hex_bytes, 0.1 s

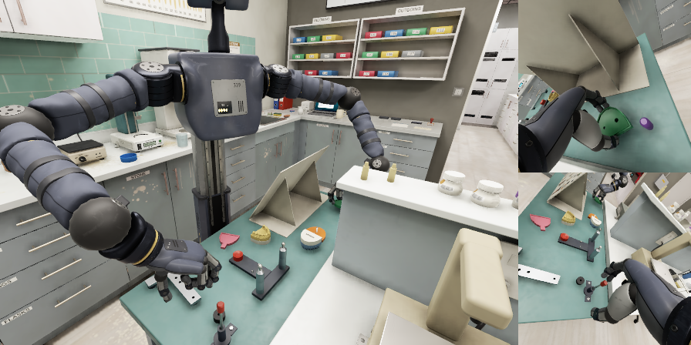R -136 396 349, 0 100 0, 87 0 49, 63, tips 15 8 124, 24 86 125, 7 86 125, -10 40 66, -21 39 59. L 356 525 910, -7 100 1, 97 7 -23, 55, tips 15 -6 124, 24 -77 125, 6 -77 125, -9 -40 58, -21 -40 52. Base. Camera 566, 0 39 92, 100 -1 0

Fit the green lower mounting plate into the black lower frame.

8008008008008008005738008008008008008008008008008008008008008008007B97CC6F88017F6834928800800800800800800800800800800800800800800800800800800
